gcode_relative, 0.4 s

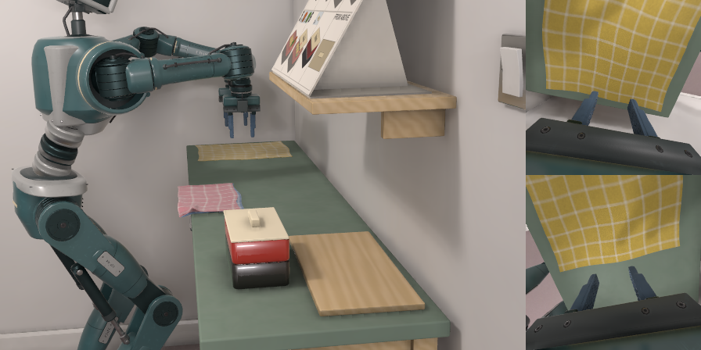R 509 -14 885, 2 6 -100, 92 -40 0, 54. L 595 191 882, -3 -6 -100, -92 40 0, 53. Base. Camera -484 -1888 1281, 48 84 -24, 87 -50 -2

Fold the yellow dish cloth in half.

T1 G91 G1 X7.3 Y7.0 Z-24.0
T2 G91 G1 X8.5 Y6.2 Z-22.7
M100 (base) 0.2 0.3 0.0
